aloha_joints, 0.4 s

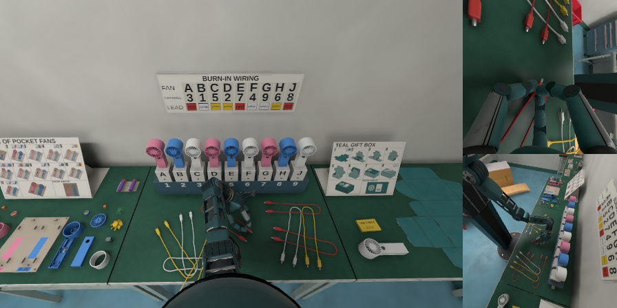R joints -10 26 62 -41 -90 -164, 441 -68 33, -57 -47 -67, -81 45 37, 1, tips 0 -12 150, 1 0 143, -11 7 150. Torso joints 716. Base. Head 0 46. Camera 111 0 812, 70 0 -72, 0 -100 0
[-0.166, 0.451, 1.087, -0.715, -1.568, -2.863, 0.01, 0.000, -0.012, 0.150, 0.001, 0.000, 0.143, -0.011, 0.007, 0.150, 0.716, 0.000, 0.000, 0.000, 0.001, 0.798]

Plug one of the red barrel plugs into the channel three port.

[-0.166, 0.446, 1.152, -0.717, -1.616, -2.904, 0.00, 0.000, 0.005, 0.140, -0.005, -0.003, 0.140, 0.011, -0.007, 0.134, 0.716, 0.000, 0.000, 0.000, 0.001, 0.799]
